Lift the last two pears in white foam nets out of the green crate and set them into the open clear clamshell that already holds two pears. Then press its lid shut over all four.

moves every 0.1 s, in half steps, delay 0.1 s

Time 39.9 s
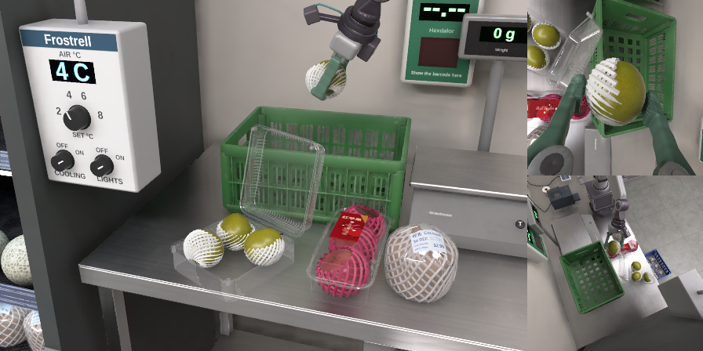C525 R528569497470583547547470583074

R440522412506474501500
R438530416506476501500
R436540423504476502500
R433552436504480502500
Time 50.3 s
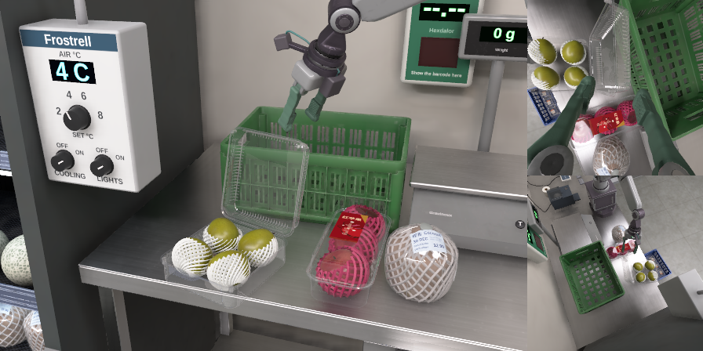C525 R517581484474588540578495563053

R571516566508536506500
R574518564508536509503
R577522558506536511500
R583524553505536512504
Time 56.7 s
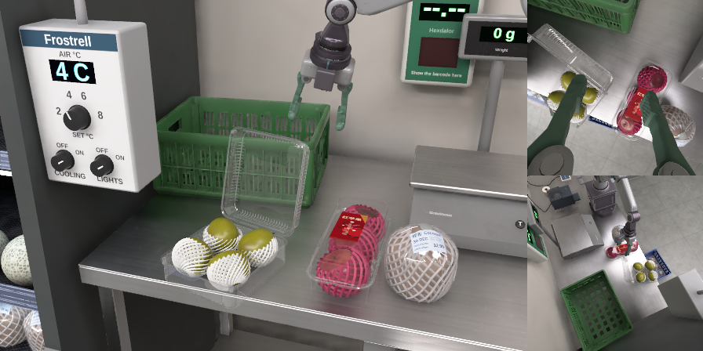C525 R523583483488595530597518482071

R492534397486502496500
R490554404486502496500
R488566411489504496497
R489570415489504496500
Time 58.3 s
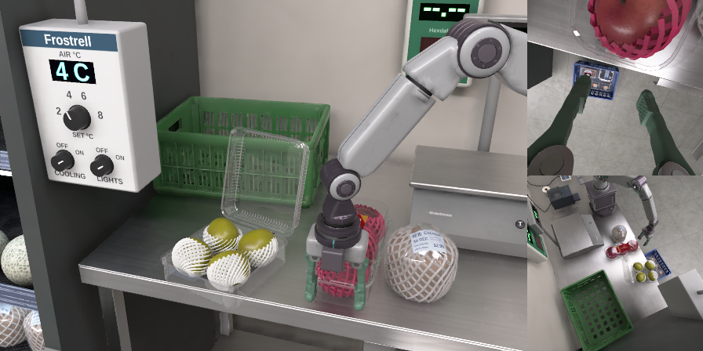C525 R528640426503599511596500471063

R517508551
R519498567
R527498582
R530498589499500498500
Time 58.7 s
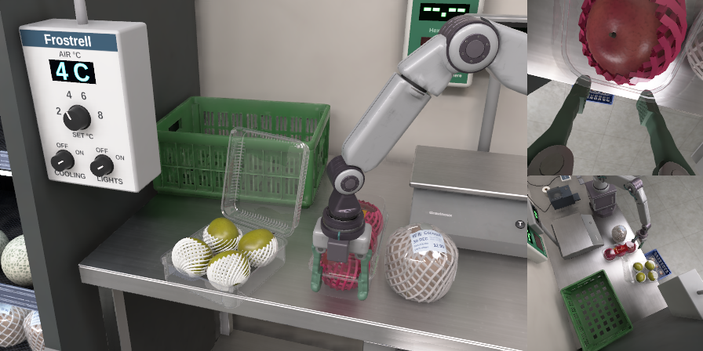C525 R532642438503599510596500470063

R530500589
R530500589
R530500589
R530498587503496500500
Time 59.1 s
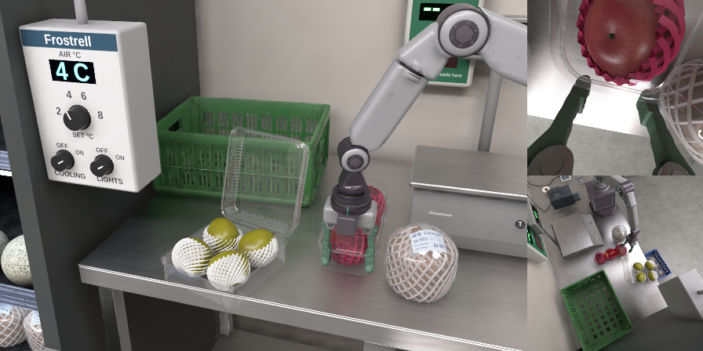C525 R538642457503600509596500470063

R533500587503494500500
R535500586500490500500
R535500586500486500500
R534498584502488499500
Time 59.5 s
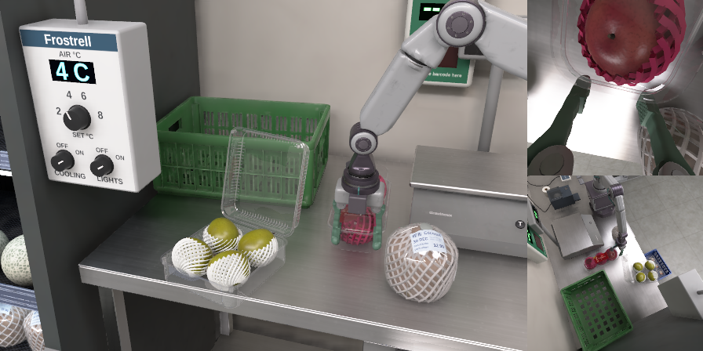C525 R545642476502600509597500476063

R529500582502492499500
R521500581502496499500
R516500578502500499500
R512498576503504500500
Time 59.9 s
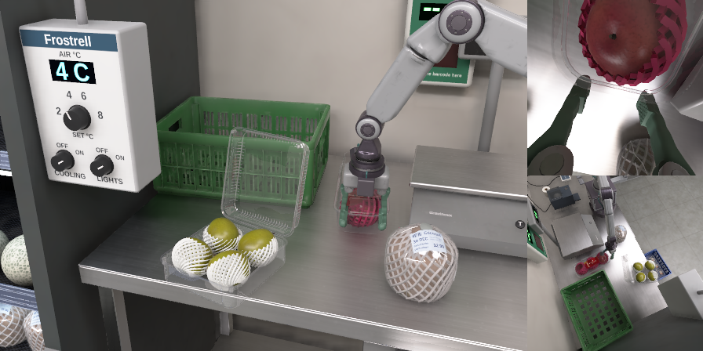C525 R550642493502600510598500481063

R507498575501506502500
R505498574500508500500
R505500569
R505500543502504499500
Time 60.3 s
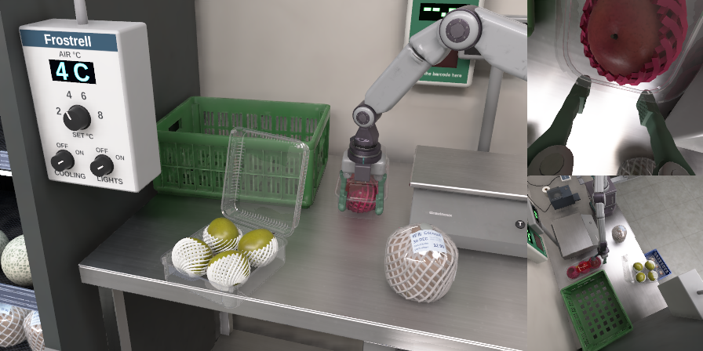C525 R551641509502600509597500477063

R502500514
hold
hold
R493478480
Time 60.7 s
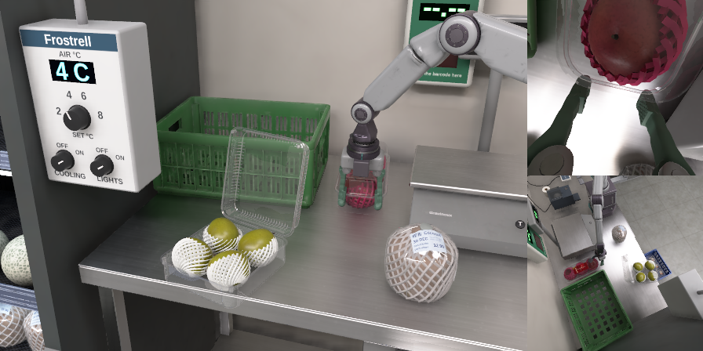C525 R552642513503599510597499476063

R486450462501500502497
R486424465501502502500
R489408478500506503491
R487414487501516507500
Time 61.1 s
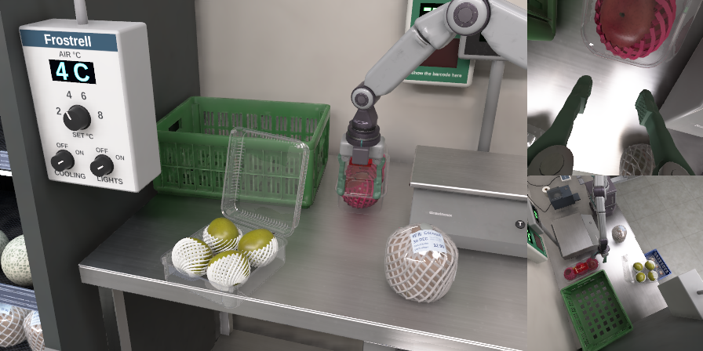C525 R550629507502599511597501475057

R481430493502526512492
R478448495502532514500
R477460498502534514492
R476466499500534516500
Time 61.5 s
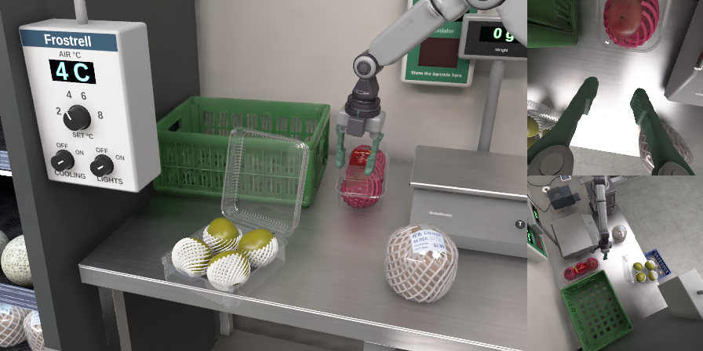C525 R545615505495599512589510456042

R473468502500532516492
R468472506501532517500
R464474507500534518493
R459478510498534517500
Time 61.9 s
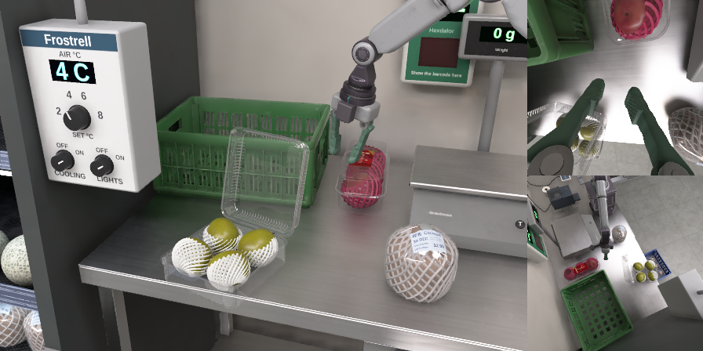C525 R539609506487598515574520436027

R456482513498532517492
R452488517498532517500
R447488518497532518493
R446490519495530519500
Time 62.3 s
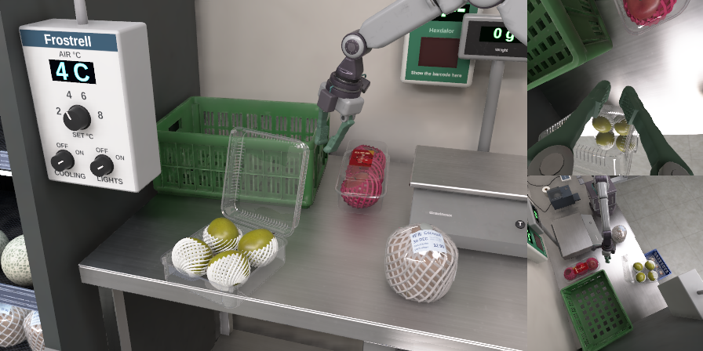C525 R529605509478596518553527419012

R445492515495530519494
R440492500494530518500
R439492483493528516500
R448496463492520512500
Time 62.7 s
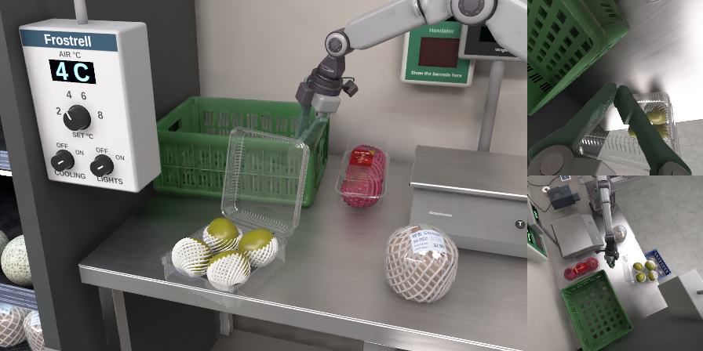C525 R516603510470593519529528409000

R456498448494514508500
R459498441494514505500
R460496440492516506510
R460494440489520506508
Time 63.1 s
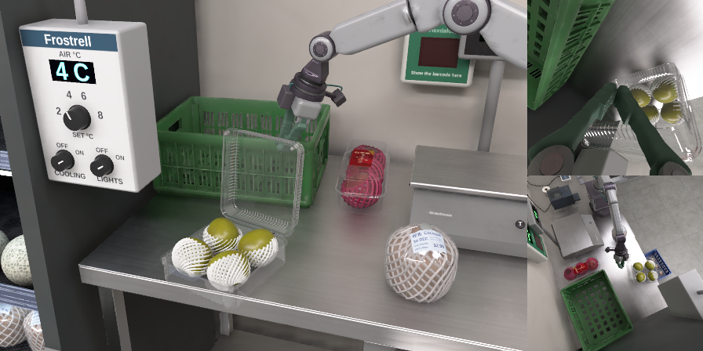C525 R507602499467593518516524404000

R459492441488524507525
R454492442485528507500
R452494446485530507536
R454500447484532508500
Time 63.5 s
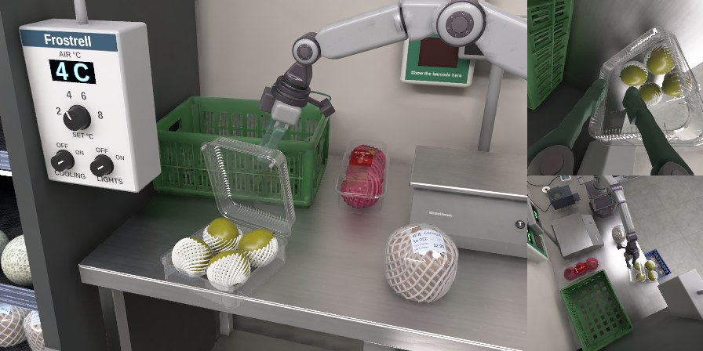C525 R498601486466593516496515401031

R456512451485532510527
R460526452487532513500
R463540455489528515532
R464550463493514516500
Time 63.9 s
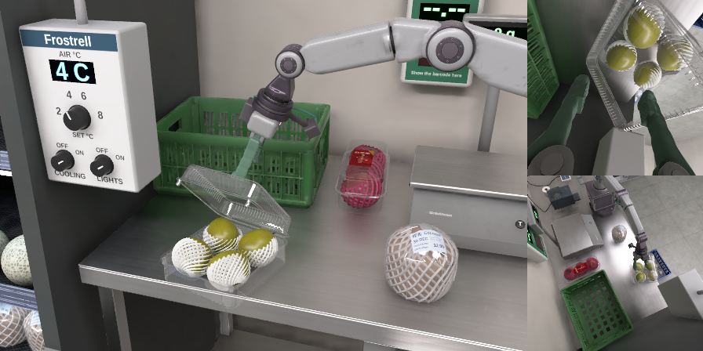C525 R489605475463592515472504404070

R465558467498502517513
R470556470502498514500
R477552472503496510500
R482546478504498507500
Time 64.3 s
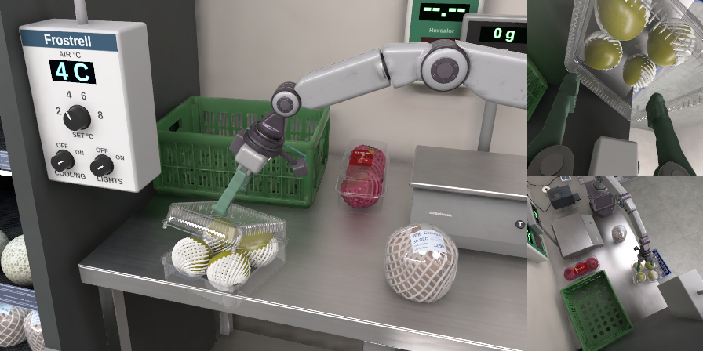C525 R482616468454587515469500405090

R487540482
R490534485500500503500
R491530489
R492528491
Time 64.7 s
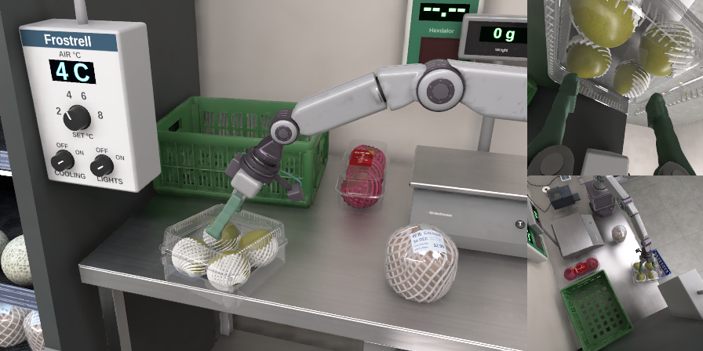C525 R480625464451586515470500405090

R495526491
R498518494
hold
hold
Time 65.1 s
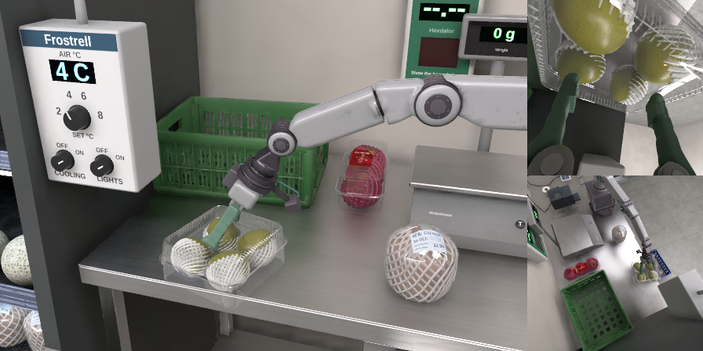C525 R478628463451586515470500405090

hold
hold
hold
hold
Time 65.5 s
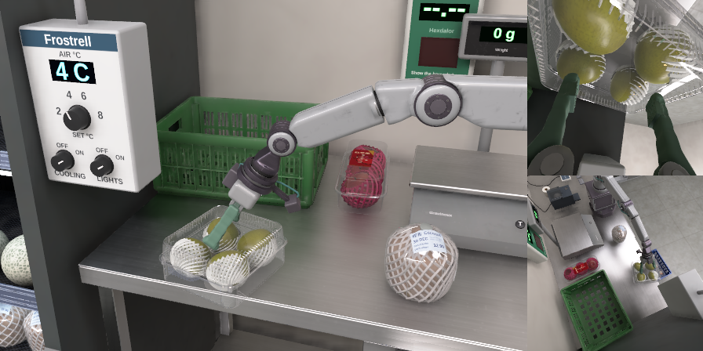C525 R478628463451586515470500405090

hold
R509510511500512500500
R518512524500524500500
R528514537500534497500
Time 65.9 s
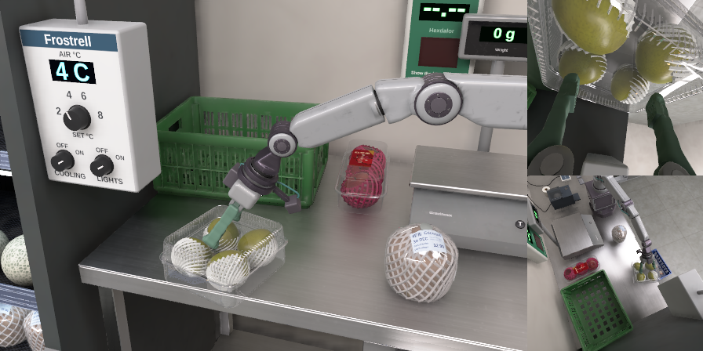C525 R479628464451585518465500406090

R529514538500536497500
R522514526499524498500
hold
hold
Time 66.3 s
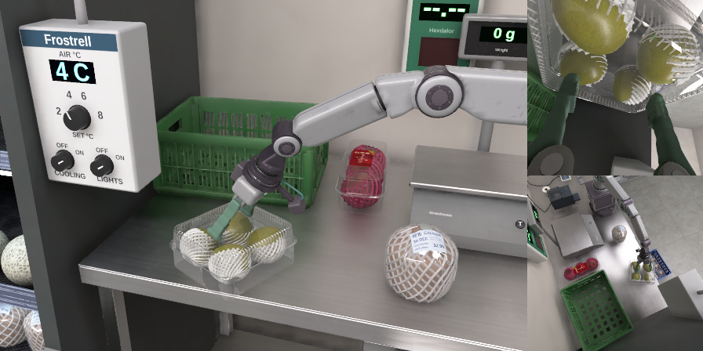C525 R482628470455585527448499414090

hold
hold
hold
R507488502
R510462502499502496503
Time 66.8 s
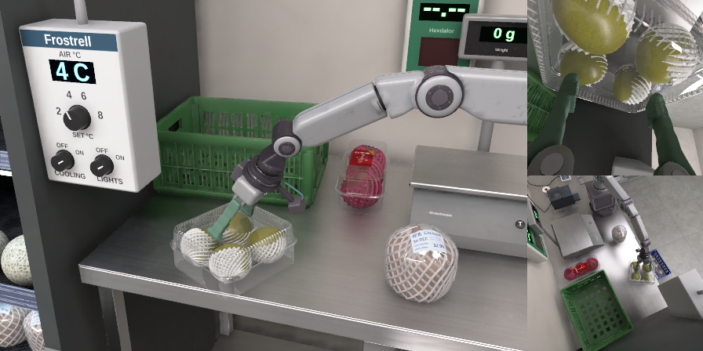C525 R482628470455585527448500415090

R519438497499502496500
R535432492496502493504
R551432486497500490500
R564434483496500485503
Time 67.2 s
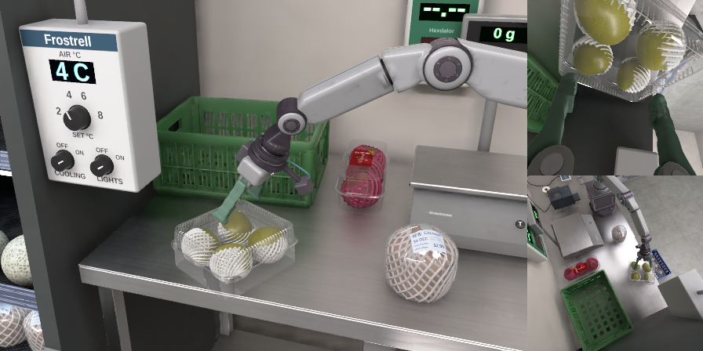C525 R487618469458587526447500415095

R570436481496500483500
R571436480496500483503
R571438480497500484500
R566442482496500485500
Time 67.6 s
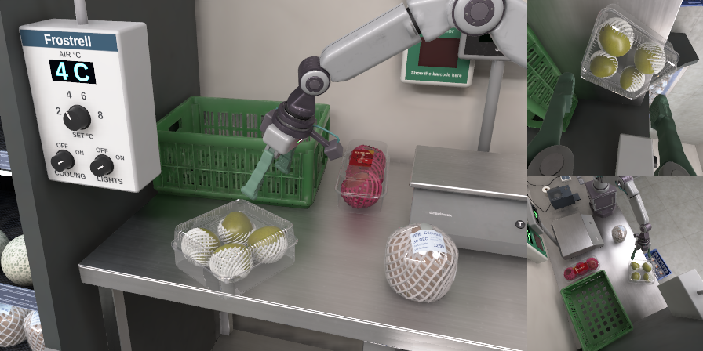C525 R501603466468592524447504415100

R542464488497500490500
hold
R502500499
hold
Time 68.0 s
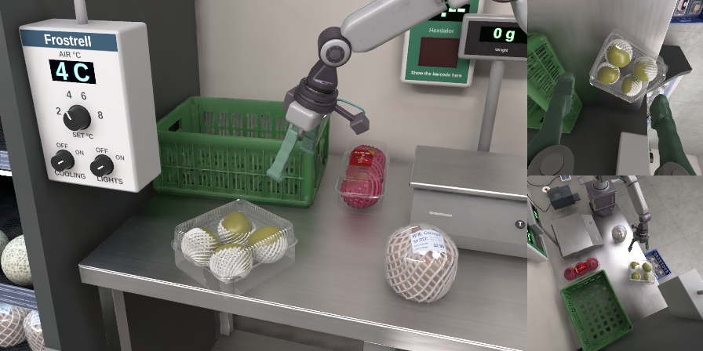C525 R511595463474594523448506415100

hold
hold
hold
hold
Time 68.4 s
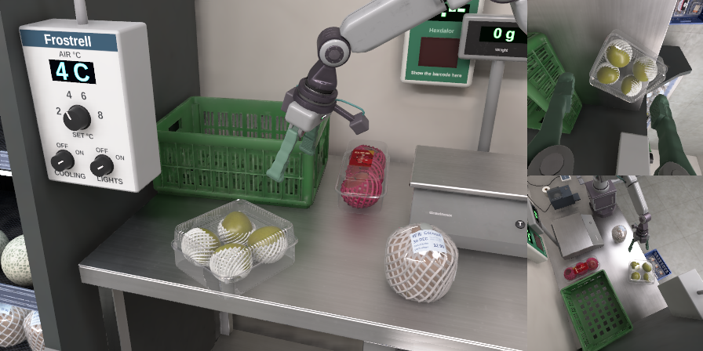C525 R511596463474594523448506415100

hold
hold
hold
hold
